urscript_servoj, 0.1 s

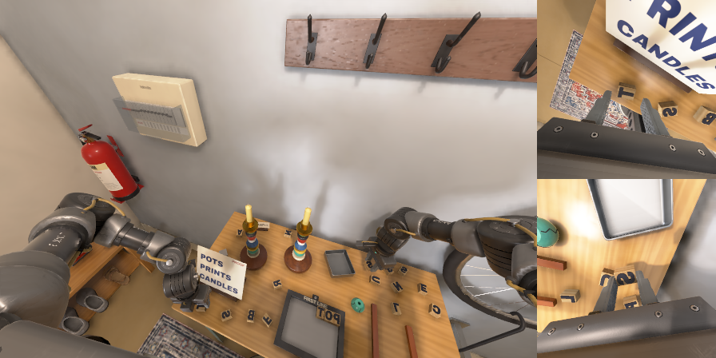R joints 76 28 -123 66 -48 3 27, 557 -333 62, 0 0 -100, 96 28 0, 33. L joints 64 46 -122 118 -48 -38 -19, 290 302 55, 0 0 -100, 15 -99 0, 52. Torso joints 933. Base. Camera 133 16 823, 75 15 -65, 19 -98 0
servoj([1.3178, 0.4963, -2.1490, 1.1527, -0.8455, 0.0520, 0.4633]) # right
rq_move(179) # right
servoj([1.1108, 0.8012, -2.1341, 2.0571, -0.8427, -0.6716, -0.3360]) # left
rq_move(135) # left
set_torso([0.933])
set_base([0.000, 0.000, 0.0000])

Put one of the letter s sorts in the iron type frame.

servoj([1.3707, 0.4771, -2.1987, 1.3112, -0.8415, -0.0013, 0.2513]) # right
rq_move(254) # right
servoj([1.1108, 0.8000, -2.1342, 2.0579, -0.8439, -0.6729, -0.3337]) # left
set_base([0.000, 0.000, 0.0002])
